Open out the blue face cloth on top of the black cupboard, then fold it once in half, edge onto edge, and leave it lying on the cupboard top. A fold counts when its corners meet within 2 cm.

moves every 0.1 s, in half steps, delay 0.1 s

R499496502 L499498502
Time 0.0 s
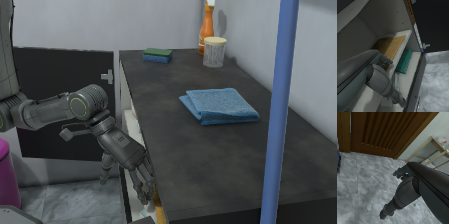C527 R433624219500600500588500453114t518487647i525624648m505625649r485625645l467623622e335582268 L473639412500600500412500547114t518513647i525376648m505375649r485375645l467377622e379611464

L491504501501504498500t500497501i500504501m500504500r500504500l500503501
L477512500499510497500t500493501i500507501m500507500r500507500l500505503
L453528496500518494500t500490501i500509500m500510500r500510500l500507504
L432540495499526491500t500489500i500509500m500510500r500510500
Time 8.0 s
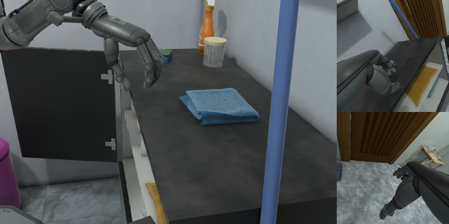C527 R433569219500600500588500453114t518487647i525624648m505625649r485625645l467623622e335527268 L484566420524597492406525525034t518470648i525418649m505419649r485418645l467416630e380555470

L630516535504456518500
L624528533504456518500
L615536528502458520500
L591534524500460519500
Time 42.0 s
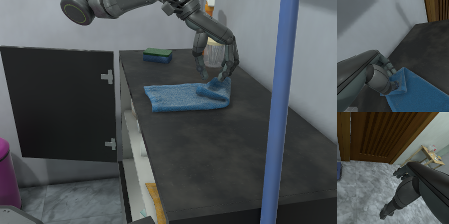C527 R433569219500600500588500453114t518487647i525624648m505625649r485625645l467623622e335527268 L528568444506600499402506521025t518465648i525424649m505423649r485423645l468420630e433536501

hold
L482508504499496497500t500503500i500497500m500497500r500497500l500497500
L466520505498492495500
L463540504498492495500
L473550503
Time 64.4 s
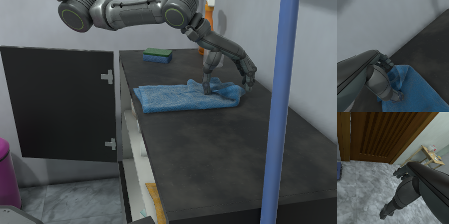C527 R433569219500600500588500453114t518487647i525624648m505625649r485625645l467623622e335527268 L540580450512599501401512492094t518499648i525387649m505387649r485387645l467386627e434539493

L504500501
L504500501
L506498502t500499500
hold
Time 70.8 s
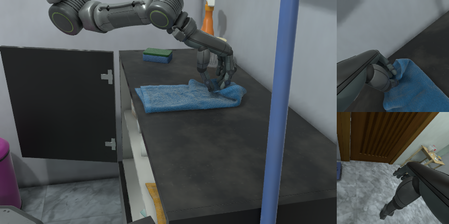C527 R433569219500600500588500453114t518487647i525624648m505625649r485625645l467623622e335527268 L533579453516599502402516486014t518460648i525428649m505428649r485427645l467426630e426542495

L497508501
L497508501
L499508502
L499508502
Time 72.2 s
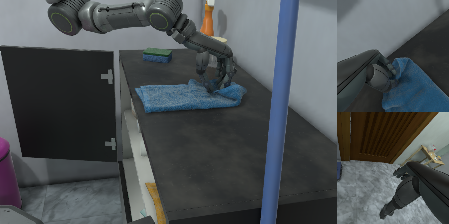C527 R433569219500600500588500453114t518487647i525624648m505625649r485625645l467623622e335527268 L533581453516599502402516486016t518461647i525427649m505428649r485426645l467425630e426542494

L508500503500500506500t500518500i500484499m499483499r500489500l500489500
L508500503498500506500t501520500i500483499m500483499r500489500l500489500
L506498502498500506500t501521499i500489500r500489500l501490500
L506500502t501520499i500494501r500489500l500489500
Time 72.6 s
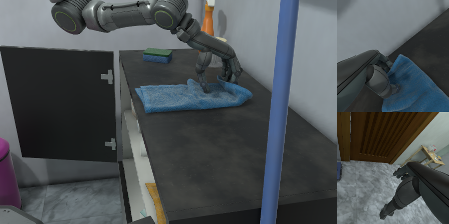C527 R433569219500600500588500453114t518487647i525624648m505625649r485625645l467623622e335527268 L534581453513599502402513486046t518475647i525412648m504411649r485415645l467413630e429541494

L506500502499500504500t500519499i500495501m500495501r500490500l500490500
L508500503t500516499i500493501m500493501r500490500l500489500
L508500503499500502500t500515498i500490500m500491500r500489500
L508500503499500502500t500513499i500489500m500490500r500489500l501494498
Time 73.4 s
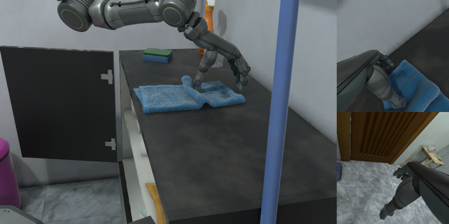C527 R433569219500600500588500453114t518487647i525624648m505625649r485625645l467623622e334527268 L537581453508600501401508486107t519513645i525388649m505388649r485388644l467386627e433539494

L506500502500500500500t499494501
L508500503t500492501
L508500503499500502500t500492501
L508500503t500493501
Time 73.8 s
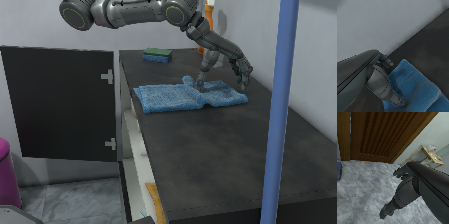C527 R433569219500600500588500453114t518487647i525624648m505625649r485625645l467623622e334527268 L538581454507600501401507486104t518509646i525388649m505387649r485387644l468388628e434538494

L508500503t500494501
L506500500t500495501
L506500500500500500500t500495501
L506500502
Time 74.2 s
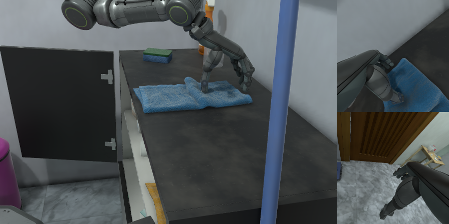C527 R433569219500600500588500453114t518487647i525624648m505625649r485625645l467623622e334527268 L540581454506600501401506486097t518502647i525388649m505387649r485387644l468388628e436537494

L508500503
L508502503
L508500503500500500500
L506500502
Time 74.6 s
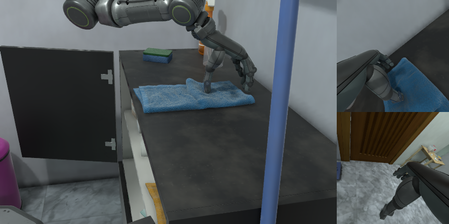C527 R433569219500600500588500453114t518487647i525624648m505625649r485625645l467623622e334527268 L541581454505600501401505486095t517500648i525388649m505387649r485387644l468388628e437537493

L508500503t501498501
L508500503
L508500503
L508500503
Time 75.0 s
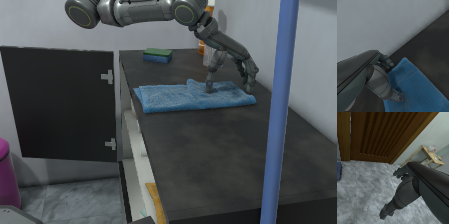C527 R433569219500600500588500453114t518487647i525624648m505625649r485625645l467623622e335527268 L542581454504600501401504486096t518501648i525388649m505387649r485387644l468388628e439536493

L508500503
Lt501498500
hold
hold
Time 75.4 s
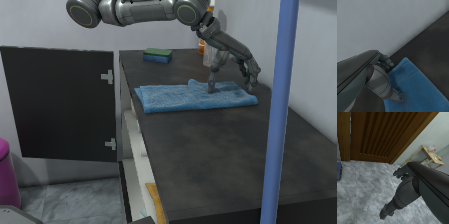C527 R433569219500600500588500453114t518487647i525624648m505625649r485625645l467623622e334527268 L544581454504600501401504486096t518501648i525388649m505387649r485387644l468388628e440536493

Lt501498500
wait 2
L496480501500502500500
L491462501500508500500t500497500i500501500m500502500r500503500l500502501
L478444501501518498500t500495500i500504500m500505500r500506500l500505502
L463442497500526500500t500492500i500508500m500508500r500509500l500508502
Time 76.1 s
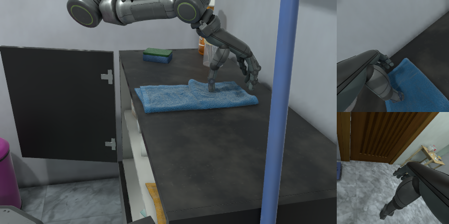C527 R433569219500600500588500453114t518487647i525624648m505625649r485625645l467623622e334527268 L543578454504600501401504487094t518499648i525388649m505388649r485388644l468388628e440535494

L446452496500534500500t500491500i500510500m500510500r500510500l500510501
L438468495500540500500t499489500i500511500m500511500r500511500l500510500
L434482496500544500500t499489500i500510500m500511500r500511500l499510500
L433486498499544502500t500490500i500510500m500511500r500511500l500510500
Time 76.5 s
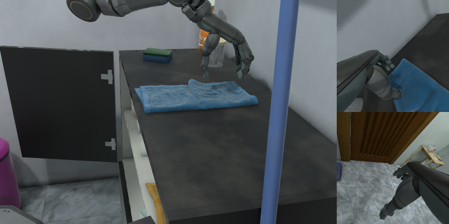C527 R433569219500600500588500453114t518487647i525624648m505625649r485625645l467623622e334527268 L537571454505600500400505503075t518490648i525397649m505397649r485398644l468399630e436533503

L431488497497544501500t500490500i500511500m500511500r500511500l500510500
L431486497497544501500t500491500i500511500m500511500r500511500l500510500
L431486497497544501500t500491500i500511500m500510500r500511500l500506500
L434486496499544502500t500490500i500506500m500505500r500504500l500505500
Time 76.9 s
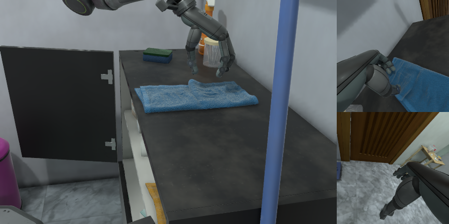C527 R433569219500600500588500453114t518487647i525624648m505625649r485625645l467623622e334527268 L524568453505600499405505532045t518476648i525413649m505414649r485414644l467414630e430530514

L434488496499542502500t500495500i500506500m500505500r500504500l500504500
L434492496499542502500t500496500i500505500m500505500r500503500
L437498497498544499500t500498499i500503499m500501499l500502500
L441506498498544499500t501488497i500506498m500503499
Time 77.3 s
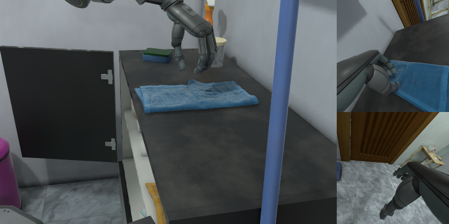C527 R433569219500600500588500453114t518487647i525624648m505625649r485625645l467623622e335527268 L513566452504600498417504555029t518468648i525422650m505421649r485421644l467419630e425526522

L447512500497544501500t500498500i500501500m500501500
L447516500499544502500t500496499i500503500m500502500
L449516499499544502500t501491497i500506499m500504499
L448516498499542502500t500503501i500498500m500500501
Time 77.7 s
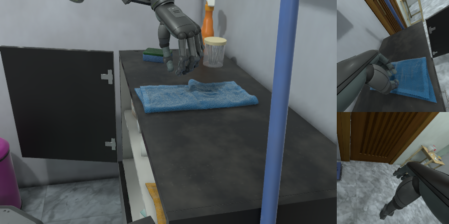C527 R433569219500600500588500453114t518487647i525624648m505625649r485625645l467623622e335527268 L503568451504600497434505575020t518462647i525425649m505423649r485423644l467420630e421524528

L449514499500542500500t499506502i500496501m500499501
L449516501500542500500
L451516502499542502500
L453514500497538501500
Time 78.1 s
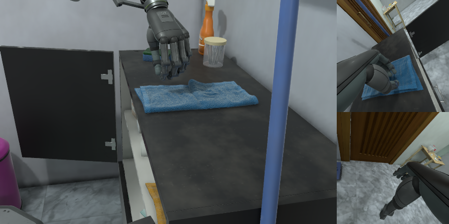C527 R433569219500600500588500453114t518487647i525624648m505625649r485625645l467623622e335527268 L494571451503600496456504590023t518464648i525424649m505424649r485423644l467420630e418523530

L462510499497532501500
L470508500499522502500
L483504500500512500500
hold
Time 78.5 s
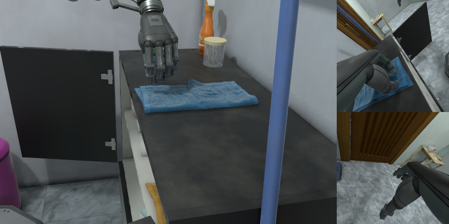C527 R433569219500600500588500453114t518487647i525624648m505625649r485625645l467623622e335527268 L488573451502600495474505596023t518465648i525424649m505424649r485423644l467420630e416523530

L497498501500502500500
hold
hold
L497510503t500501500i500499500m500499500r500499500
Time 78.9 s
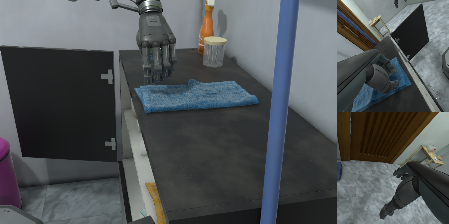C527 R433569219500600500588500453114t518487647i525624648m505625649r485625645l467623622e335527268 L486574451502600495478505597023t518465648i525424649m505424649r485423644l467420630e416523530

L495520507497500501500
L492530510496500501500
L492530510
L494526506496500499500
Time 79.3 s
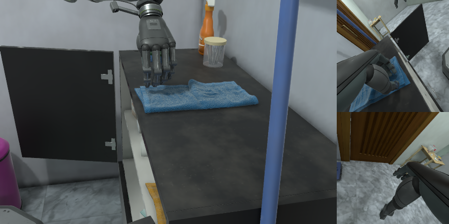C527 R433569219500600500588500453114t518487647i525624648m505625649r485625645l467623622e335527268 L486577452501600494478506597025t518465648i525423649m505423649r485422644l467420630e415524530

L497522503
hold
hold
hold
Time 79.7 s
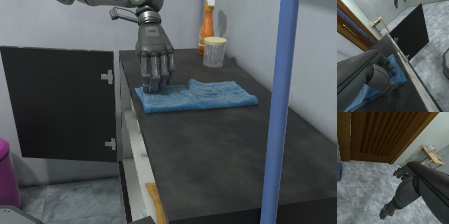C527 R433569219500600500588500453114t518487647i525624648m505625649r485625645l467623622e335527268 L485581453501600492478508597025t518465648i525423649m505423649r485422644l467420630e412526529

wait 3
Lt500501500
hold
Lm500500499
hold
hold
Lm500500501
Lt500499501i500502500r500501500l500502500
Lt500496500i500505500m500504500r500504500l500505500
Lt500495500i500505500m500505500l500505500
Lt500494500i500506500m500505500r500504500l500505500
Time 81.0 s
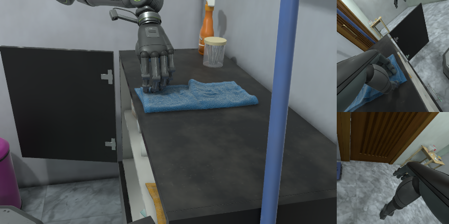C527 R433569219500600500588500453114t518487647i525624648m505625649r485625645l467623622e335527268 L485581453501600493478508597021t518464648i525426649m505425649r485424644l467424630e412526529

Li500506500m500505500r500504500l500505500
Lt500495500i500506500m500506500r500504500l500505500
Lt500495500i500506500m500506500r500504500l500505500
Lt500494500i500507500m500506500r500504500l500505500
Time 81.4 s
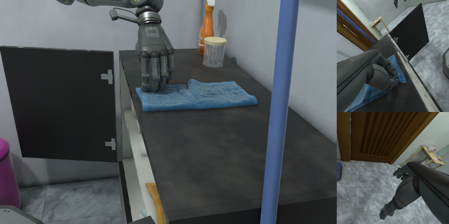C527 R433569219500600500588500453114t518487647i525624648m505625649r485625645l467623622e335527268 L485581453501600493478508597009t518458648i525432650m505431649r485429644l467430630e412526529

Lt500494500i500507500m500506500r500504500l500505500
Lt500493499i500508498m500506499r500504500l501505500
Lt500491499i500507498m500507499r500505500l501506500
Lt500496499i500504499m500507499r500505500
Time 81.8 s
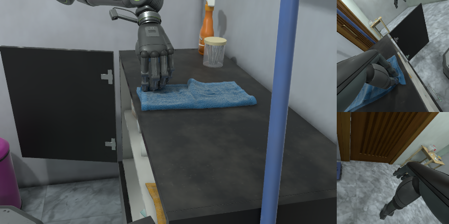C527 R433569219500600500588500453114t518487647i525624648m505625649r485625645l467623622e335527268 L485581452502600492478508597002t518456649i526437650m504437650r485434644l467436630e412526529

Lt501484495i499509497m501504498r500506500l500503500
Lt503471489i498516494m501507496r500506500
Lt504462483i497521491m501509494
L500494500t504463484
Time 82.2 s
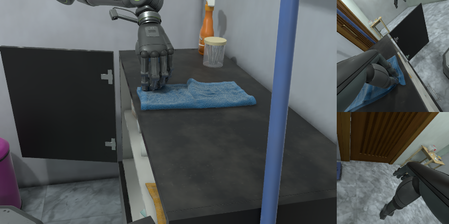C527 R433569219500600500588500453114t518487647i525624648m505625649r485625645l467623622e335527268 L485581452502600493478508597000t518455649i526438650m505438650r485441645l467440630e413526529

L499482497m501510495
L500466494
L500454494
L500462494
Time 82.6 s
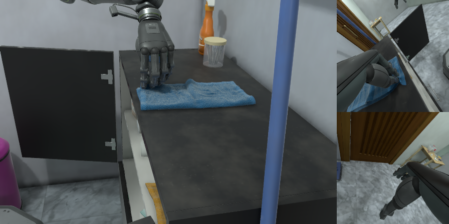C527 R433569219500600500588500453114t518487647i525624648m505625649r485625645l467623622e335527268 L486577452502600493478507597000t519453649i529439650m505439650r485443645l467440630e413525530

L499478497
hold
hold
hold
L499510504498500499500
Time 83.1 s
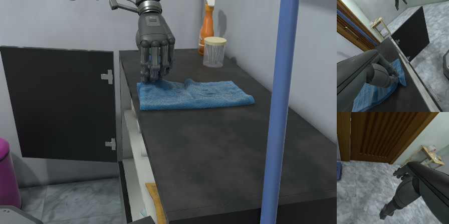C527 R433569219500600500588500453114t518487647i525624648m505625649r485625645l467623622e335527268 L486574451501600493478508597000t519453649i529439650m505439650r485443645l467440630e415523531

L499522504
L498530506496500499500
L499530504
L499528504
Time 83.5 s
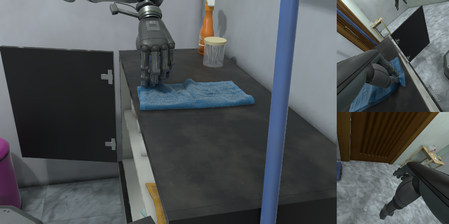C527 R433569219500600500588500453114t518487647i525624648m505625649r485625645l467623622e335527268 L486577452502600491478509597000t519453649i529439650m505439650r485443645l467440630e414524531

L499524502t503466485i494519492m500509495r500499500
Lt501478491i496510496m500501498r500493501l498493501
Lt499503498i495492500m500485501r499481501l498481501
Lt498520499i494477499m500479500r500479501l499477501
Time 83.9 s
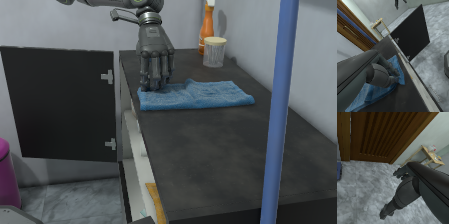C527 R433569219500600500588500453114t518487647i525624648m505625649r485625645l467623622e335527268 L486581452502600491478510597000t519452649i530438650m505438649r485438645l466436631e412526529

Lt500525500i499477499m500482500r501478500l502479499
L498500499t500525500i498481498m500483499r501488499
L498500499t500512499i498486498m500487499r500493499
Lt500501500i497491498m500490499
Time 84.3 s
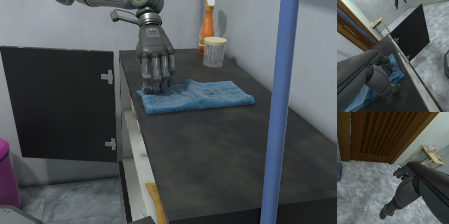C527 R433569219500600500588500453114t518487647i525624648m505625649r485625645l467623622e335527268 L486581452502600491478509597042t518475648i526415649m505416649r485415645l467413630e412526529

Li499497500m500496500r500499500l500499500
Lt500496501i501504502m500503501
Li501506502m500506501
Li501505501
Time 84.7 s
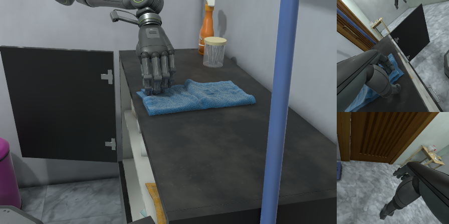C527 R433569219500600500588500453114t518487647i525624648m505625649r485625645l467623622e335527268 L486582452502600491478509597050t518476648i524409648m505408648r485413645l467411630e412526529

hold
Li501502500m500502500
L498496499
L501480498502500501500
L503462492504500501500t500498500i500502500m500501500r500502500l500501500
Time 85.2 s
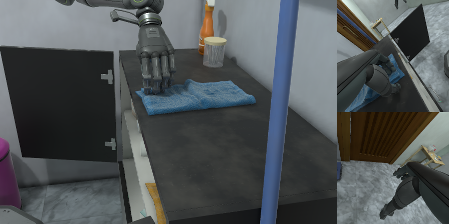C527 R433569219500600500588500453114t518487647i525624648m505625649r485625645l467623622e335527268 L486581452502600491478509597043t518475648i525414649m505414649r485413645l467411630e412526529

L506450489508500501500t500494500i499505500m500504500r500505500l500504500
L507452487510500501500m500504500r500505500l500508500
L504466489t500495500i500505500m500505500r500505500l500504500
Lt500495500i500505500m500504500r500505500l500505500
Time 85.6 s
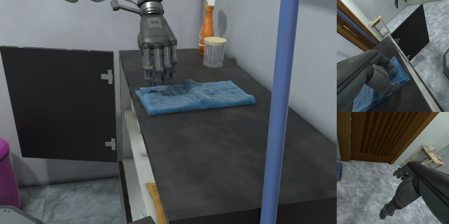C527 R433569219500600500588500453114t518487647i525624648m505625649r485625645l467623622e335527268 L487574450501600495478505597033t518470648i525419649m505418649r485418645l467417630e416524529

Lm500504500r500504500
Lt500493498i500504499m500501500
Lt500499500i500501500m500501500
L497500501t500503500i500497500m500499500r500498500l500498500
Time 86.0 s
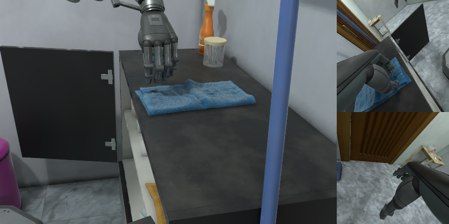C527 R433569219500600500588500453114t518487647i525624648m505625649r485625645l467623622e335527268 L487572450501600496478504597022t518463647i525424649m505422649r485422645l467420630e418524529

L494510500504500501500t499506500i500495500m500498500r500497500l500497500
L490522499508500503500t500504500
L488530498508500503500t500502500
L488534498508500501500
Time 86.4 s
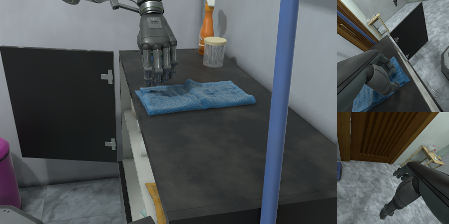C527 R433569219500600500588500453114t518487647i525624648m505625649r485625645l467623622e335527268 L487574450500600498478502597030t518468648i525420649m505420649r485420645l467417630e417525528

L490530499
L492524499504500501500
L496514501
L497506501
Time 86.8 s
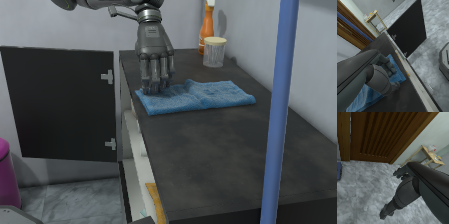C527 R433569219500600500588500453114t518487647i525624648m505625649r485625645l467623622e335527268 L485580449500600502478498597031t518469648i525419649m505420649r485419645l467417630e415529524

hold
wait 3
Li500501501
hold
hold
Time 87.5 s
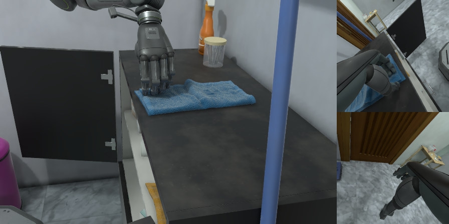C527 R433569219500600500588500453114t518487647i525624648m505625649r485625645l467623622e335527268 L485581449499600502478498597031t518469648i525420649m505420649r485419645l467417630e415530523

Lm500500501
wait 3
Lt500499500i500504499m500503499r500502500l500502500
Lt500496500i500507499m500506499r500505500l500505500
Lm500506500l500505500
Lt500496500i500505500m500505500r500505500l500506500
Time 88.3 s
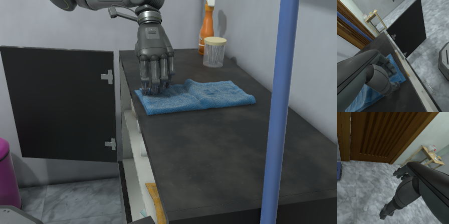C527 R433569219500600500588500453114t518487647i525624648m505625649r485625645l467623622e335527268 L485581449499600502478498597029t518468648i525422649m505422649r485421645l467418630e415530523

Lt500496500i500504500m500505500r500505500l500506500
Li500504500m500505500r500505500l500506500
Lt500496500i500505500m500505500r500505500l501506500
Lt500496500i500504500m500505500r500505500l501506500
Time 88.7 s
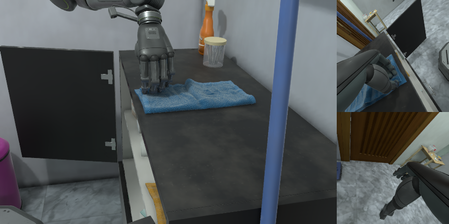C527 R433569219500600500588500453114t518487647i525624648m505625649r485625645l467623622e335527268 L485581449499600502478498597015t518463648i525430649m505430649r485428645l467427630e415530523

Lt500496500i500505500m500505500r500505500l500506500
Lt500496500i500505500m500505500r500505500l500506500
Lt500496500i500505500m500505500r500505500l500506500
Lt500495500i500505500m500506500r500505500l500506500
